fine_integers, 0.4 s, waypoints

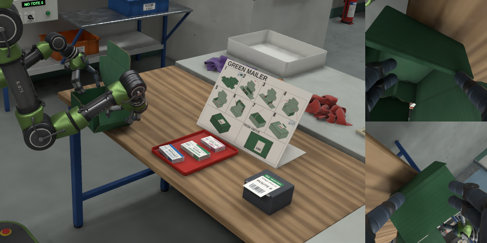R 498 -220 885, -8 71 -70, -80 37 47, 60, tips 0 -39 146, 12 39 147, -12 38 147. L 562 93 872, 13 -50 -85, 97 26 0, 79, tips 0 49 145, 12 -48 147, -12 -48 147. Base. Camera -459 -1594 1748, 61 65 -46, 75 -65 7
49812,-21995,88546,-12361,23589,10475,5981,0,-3856,14560,1152,3862,14675,-1151,3807,14659,56212,9281,87241,16311,21160,-4530,7916,0,4852,14543,1151,-4791,14669,-1152,-4757,14685,0,0,0

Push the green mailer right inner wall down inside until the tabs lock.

53016,-22445,85310,-12537,23488,12052,6022,0,-3865,14575,1151,3845,14693,-1151,3755,14680,55983,9077,86598,16340,21191,-5038,7842,0,4728,14629,1151,-4828,14668,-1152,-4708,14692,-12,-7,-2
